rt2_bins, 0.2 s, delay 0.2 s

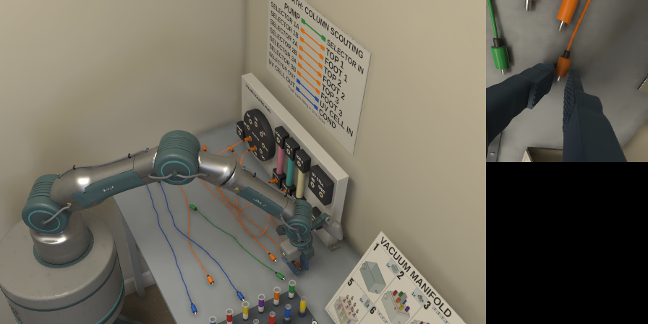R 591 -436 18, 15 -1 -99, 98 -10 15, 17. Base. Camera -201 -1169 1451, 44 58 -69, 79 -61 0

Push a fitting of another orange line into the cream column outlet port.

0 128 129 128 126 111 127 207 128 128 128
